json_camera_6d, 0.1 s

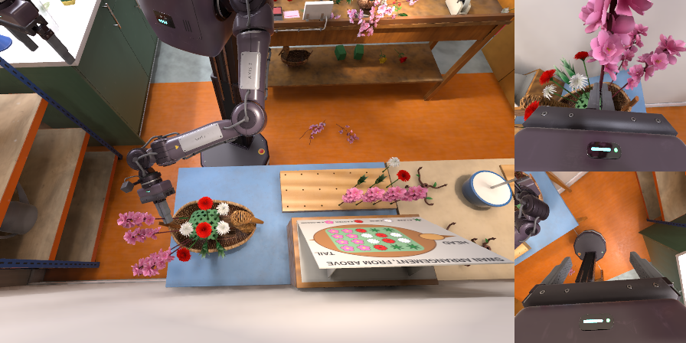R -524 -302 593, 1 38 93, -92 -36 16, 110. L -290 154 761, 33 93 16, -86 22 47, 2. Base. Camera 960, -2 -38 -92
{"right": {"position": [-0.524, -0.302, 0.593], "rotation": [-0.390, 0.854, -0.344, -0.921, -0.357, 0.159], "gripper": 0.110}, "left": {"position": [-0.290, 0.154, 0.761], "rotation": [-0.401, 0.291, -0.869, -0.856, 0.219, 0.469], "gripper": 0.002}, "base": [0.000, 0.000, 0.000]}

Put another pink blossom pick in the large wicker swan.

{"right": {"position": [-0.523, -0.303, 0.592], "rotation": [-0.391, 0.854, -0.345, -0.921, -0.357, 0.158], "gripper": 0.110}, "left": {"position": [-0.288, 0.160, 0.762], "rotation": [-0.399, 0.292, -0.869, -0.856, 0.222, 0.467], "gripper": 0.000}, "base": [0.000, 0.000, 0.000]}
